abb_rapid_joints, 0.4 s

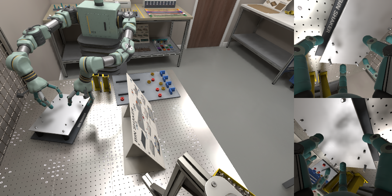R joints 87 16 -86 39 -99 87 -36, 704 -110 107, 13 42 -90, -84 -44 -32, 93, tips 0 -55 147, 47 28 147, -47 27 147. L joints 78 9 -59 49 -136 102 -29, 677 32 115, 12 -37 -92, 83 -47 30, 94, tips 0 55 146, 47 -27 147, -47 -27 147. Torso joints 323. Base. Camera 1293 419 767, -73 -2 -69, -8 100 6
T_ROB_R: MoveAbsJ [86.7,15.8,-85.9,38.6,-99.1,86.7,-36.5], vmax, fine, tool0;
T_ROB_R: g_MoveTo 93.2;
T_ROB_R: Set_thumb [0.0,-54.8,146.9];
T_ROB_R: Set_index [47.2,27.6,147.0];
T_ROB_R: Set_middle [-47.2,27.1,146.8];
T_ROB_L: MoveAbsJ [78.2,9.2,-59.2,49.1,-135.9,102.1,-29.4], vmax, fine, tool0;
T_ROB_L: g_MoveTo 93.6;
T_ROB_L: Set_thumb [0.0,55.3,146.5];
T_ROB_L: Set_index [47.2,-27.4,146.5];
T_ROB_L: Set_middle [-47.1,-27.3,146.7];
Set_torso [323.2];
Set_base [0.0,0.0,0.0];

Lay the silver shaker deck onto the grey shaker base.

T_ROB_R: MoveAbsJ [88.1,2.8,-86.8,11.5,-97.5,92.7,-52.9], vmax, fine, tool0;
T_ROB_R: g_MoveTo 93.5;
T_ROB_R: Set_thumb [0.0,-54.7,147.1];
T_ROB_R: Set_index [47.0,27.5,146.9];
T_ROB_R: Set_middle [-47.6,27.2,146.8];
T_ROB_L: MoveAbsJ [79.7,14.4,-61.7,58.7,-136.5,108.2,-25.7], vmax, fine, tool0;
T_ROB_L: g_MoveTo 93.3;
T_ROB_L: Set_index [47.9,-27.8,146.5];
T_ROB_L: Set_middle [-46.8,-27.4,145.9];
Set_base [0.0,0.1,0.0];
